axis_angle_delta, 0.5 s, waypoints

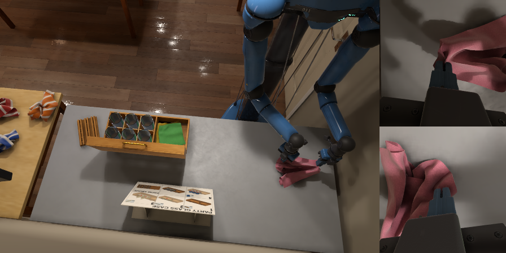R 430 69 886, 11 8 -99, -74 -66 -14, 2. L 446 249 911, 16 -12 -98, 1 -99 12, 3. Base. Camera 851 -424 2255, -39 -3 -92, -8 100 0

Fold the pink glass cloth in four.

right position: 2.3 -2.2 4.8; rotation: 0.30 -0.94 0.19 6.9; gripper: 0.1
left position: 2.1 -1.8 4.5; rotation: -0.37 -0.29 0.88 13.1; gripper: 0.0
base: 0.0 0.0 0.0
